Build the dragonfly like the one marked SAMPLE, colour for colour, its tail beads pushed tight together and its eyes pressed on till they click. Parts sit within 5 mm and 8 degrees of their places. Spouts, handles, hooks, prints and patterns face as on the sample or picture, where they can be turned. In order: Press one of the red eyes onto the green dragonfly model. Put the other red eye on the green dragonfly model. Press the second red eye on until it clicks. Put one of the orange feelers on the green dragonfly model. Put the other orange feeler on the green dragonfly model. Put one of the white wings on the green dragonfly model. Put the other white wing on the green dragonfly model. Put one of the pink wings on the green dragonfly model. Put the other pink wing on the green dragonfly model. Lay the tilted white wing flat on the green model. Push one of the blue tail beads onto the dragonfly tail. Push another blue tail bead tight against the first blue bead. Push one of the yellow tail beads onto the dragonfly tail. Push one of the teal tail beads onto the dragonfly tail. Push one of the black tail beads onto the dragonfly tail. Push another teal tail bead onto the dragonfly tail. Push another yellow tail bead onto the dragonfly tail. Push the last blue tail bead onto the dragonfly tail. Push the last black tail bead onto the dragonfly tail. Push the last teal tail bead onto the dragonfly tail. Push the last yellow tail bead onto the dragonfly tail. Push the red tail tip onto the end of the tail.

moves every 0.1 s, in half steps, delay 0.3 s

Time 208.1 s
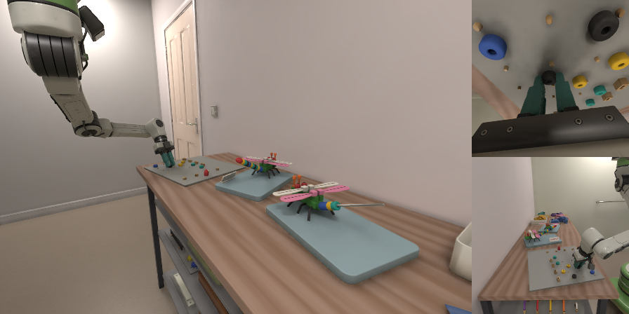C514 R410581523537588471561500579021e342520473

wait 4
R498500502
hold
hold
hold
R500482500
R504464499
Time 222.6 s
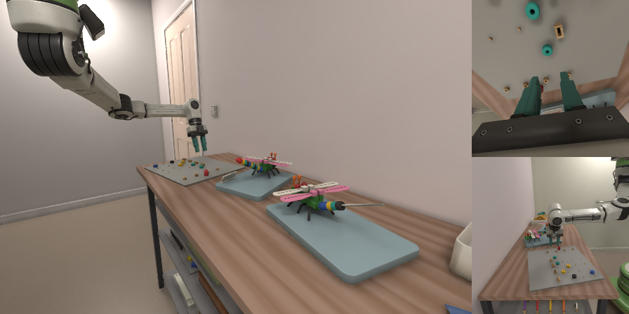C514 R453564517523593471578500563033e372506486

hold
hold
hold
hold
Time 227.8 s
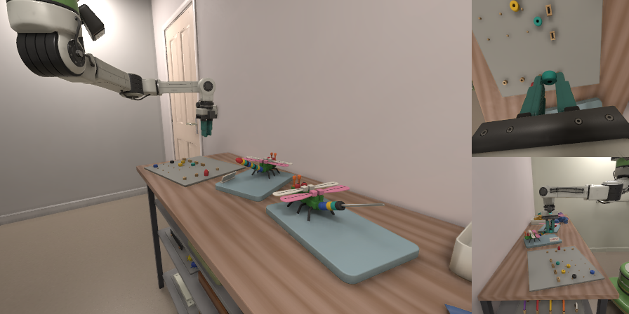C514 R460540516494600506569500573021e384481493

hold
B499495494
B498486482
B496475469
B494466458
B492459448
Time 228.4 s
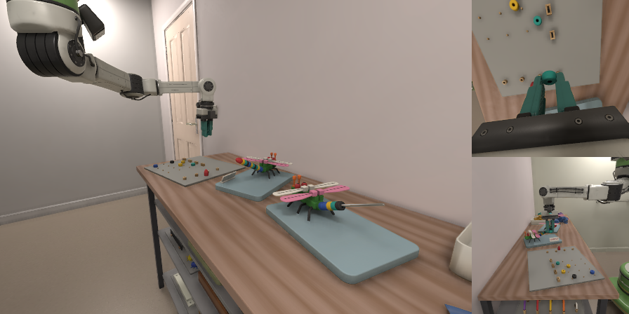C514 R464540513495600505570500572021e389482489

B491452439
R500498498502500500500 B490447433
B488445429
R498498500 B488444427
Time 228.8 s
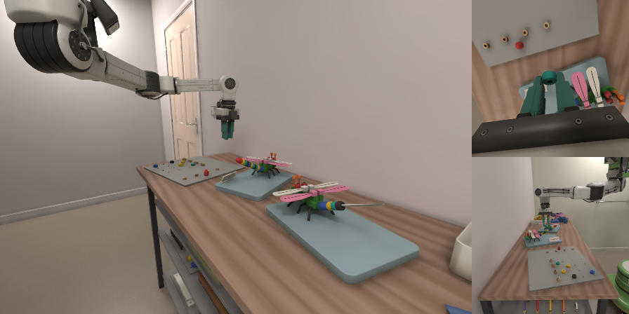C514 R504540472496600506581500559021e424482463

B489445429
B490447433
B490452439
B492459447
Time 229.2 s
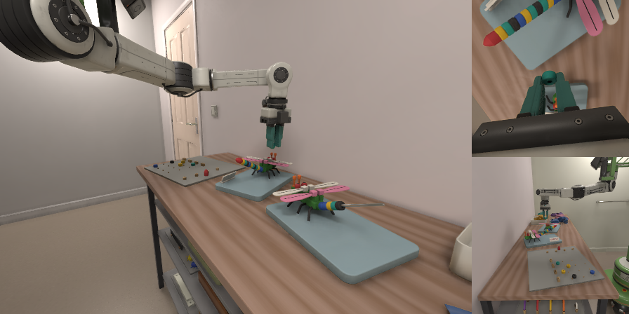C514 R540540417497600508591499542021e464481419

B494467457
B496475468
B498485481
hold
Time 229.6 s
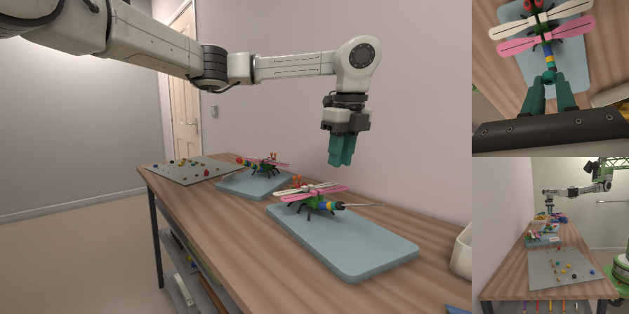C514 R563540362498600508597499525021e488481380

hold
hold
hold
R504506497510496503500
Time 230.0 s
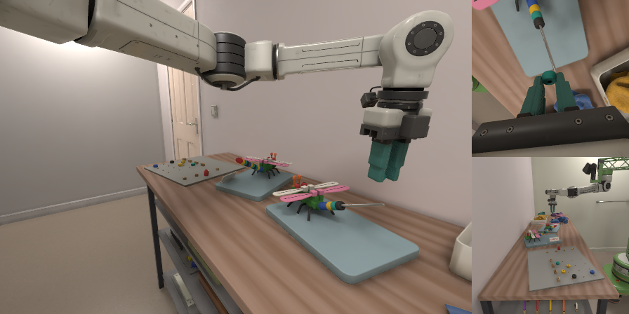C514 R568540347499600508598499521021e491481372

R505512493521494505500
R509518489527492508500
R509520489532490510500
R511520488534488509500
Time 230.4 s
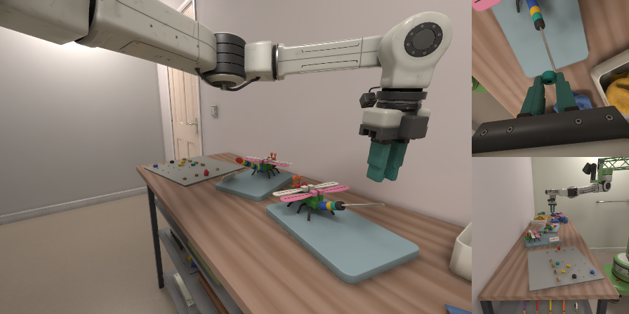C514 R569541346498599513597499522021e494480369

R511520488534488509500
R510520486534490511500
R510518486532490512500
R509514489528492510500
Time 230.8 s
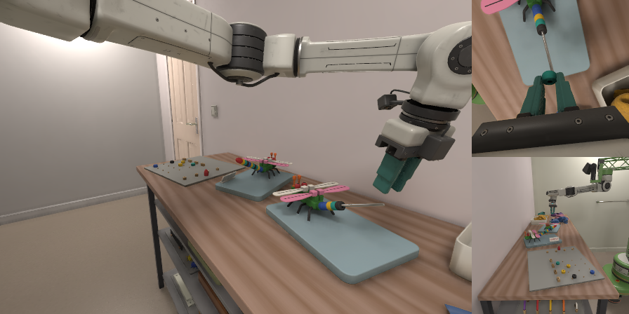C514 R570545344489593535595500530021e505479359

R505510491521494509500
R501506494513496504500
hold
hold
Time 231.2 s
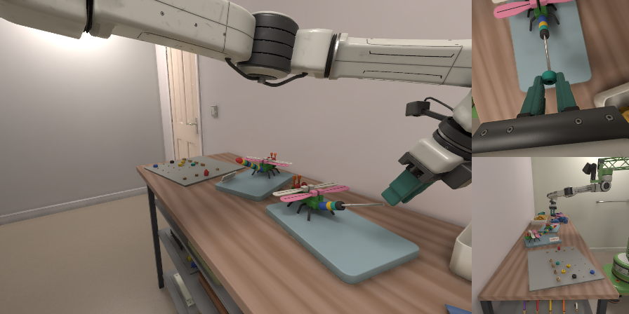C514 R572549342479582553593500536021e514481346

hold
hold
hold
R502500498
R501500496
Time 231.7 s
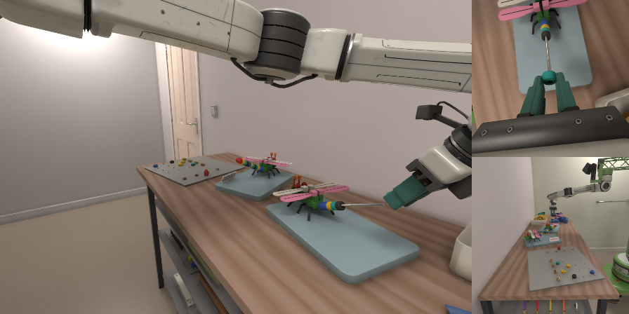C514 R573550341478580556593500538021e515481345

hold
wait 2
R498510502
R497520505
R497520506
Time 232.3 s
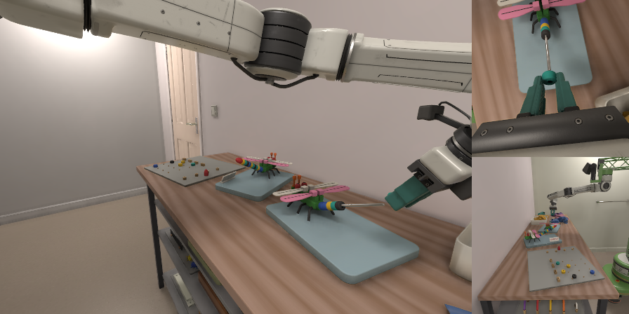C514 R573550341478580556593500537021e515481345

R497514506e500502500
R495508509
R495504509
R495504509
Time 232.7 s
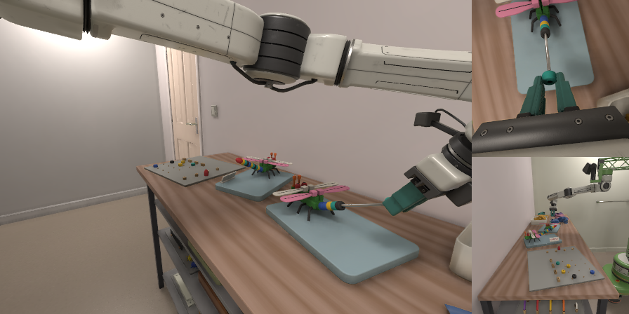C514 R572553342478580556593500537021e515483345

R497504508498500502500
R494506513
R491510519500500500500
R491510521
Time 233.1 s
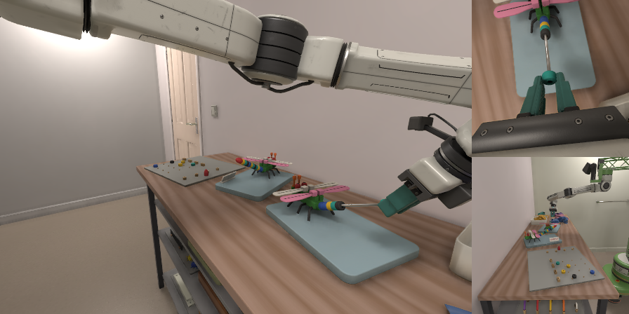C514 R572554343478580556593500537021e514483346

R491508519
R493504511
hold
hold
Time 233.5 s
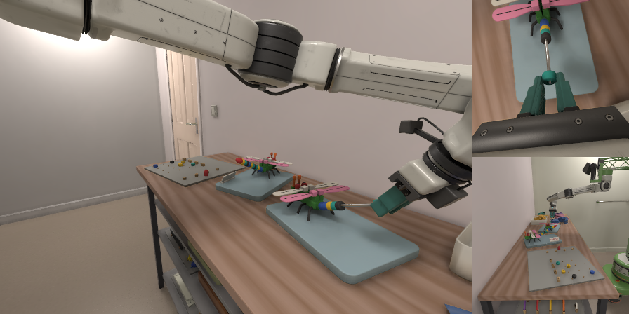C514 R570557348477580556593500538021e512484349

R500500500500500500512
hold
hold
hold
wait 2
